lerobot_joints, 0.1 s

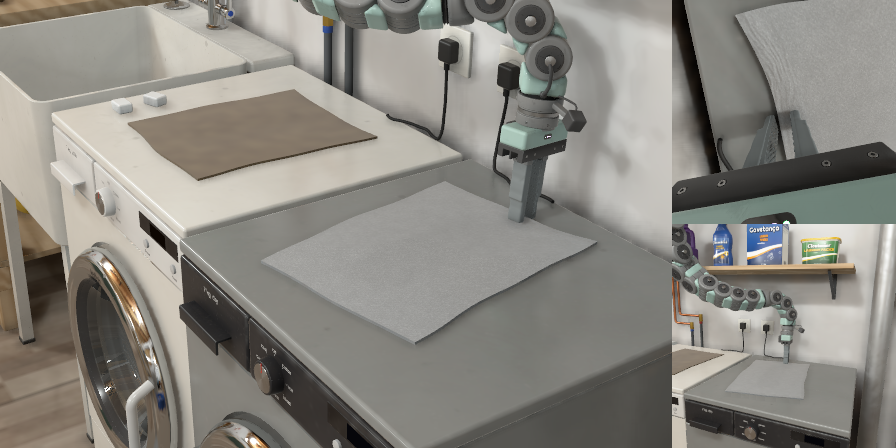R joints -87 12 23 13 33 -33 41, 446 417 17, 3 -10 -99, 32 -94 10, 19. Torso joints 442. Base. Camera 1675 -472 749, -81 38 -45, 42 91 0
{"j1.pos": -86.8, "j2.pos": 11.6, "j3.pos": 23.5, "j4.pos": 13.2, "j5.pos": 32.5, "j6.pos": -33.5, "j7.pos": 40.9, "grip.pos": 18, "t1.pos": 442.4, "forward.pos": 0.0, "left.pos": 0.0, "turn_left.pos": 0.0}

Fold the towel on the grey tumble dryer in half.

{"j1.pos": -84.7, "j2.pos": 11.0, "j3.pos": 23.7, "j4.pos": 14.5, "j5.pos": 35.2, "j6.pos": -34.1, "j7.pos": 42.0, "grip.pos": 15, "t1.pos": 442.4, "forward.pos": -0.2, "left.pos": 0.0, "turn_left.pos": 0.0}
